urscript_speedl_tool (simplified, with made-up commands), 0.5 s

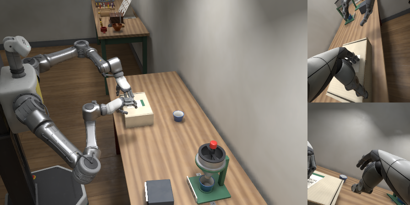R -126 859 1259, 66 63 41, 67 -74 5, 59, tips 12 14 134, 25 88 136, 7 88 135, -12 89 131. L -191 927 1460, -9 99 10, -71 -14 69, 99, tips 9 7 134, 25 -109 136, 6 -108 136, -12 -109 131. Base. Camera 1832, 1 55 84, 100 -1 0

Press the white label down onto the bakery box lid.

right: speedl(in_tool([0.002, 0.000, 0.000, 0.00, 0.00, 0.00]), a=5)
right: rq_move(111)
right: set_thumb([0.000, 0.000, 0.000])
right: set_index([0.000, 0.000, 0.000])
right: set_middle([0.000, 0.000, 0.000])
right: set_ring([0.000, 0.000, 0.000])
left: speedl(in_tool([-0.022, 0.052, -0.082, 0.00, 0.00, 0.00]), a=5)
left: rq_move(10)
left: set_thumb([0.000, 0.000, 0.000])
left: set_index([0.000, 0.000, 0.000])
left: set_middle([0.000, 0.000, -0.002])
left: set_ring([0.000, 0.000, 0.000])
set_base([0.000, 0.000, 0.000])
